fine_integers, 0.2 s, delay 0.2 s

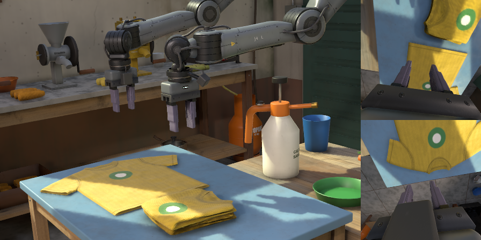R 649 -241 969, 0 0 -100, 100 7 0, 44. L 624 92 969, 0 0 -100, 100 8 0, 46. Base. Camera 1320 1324 1337, -47 -85 -24, -86 50 -6
64924,-24094,96915,-21428,-22952,32,4400,62421,9208,96861,-21281,-23052,-29,4556,0,0,0

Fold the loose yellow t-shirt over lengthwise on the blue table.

64905,-24140,92847,-21424,-22947,45,4400,62404,9176,92813,-21286,-23054,-34,4556,1,-1,0
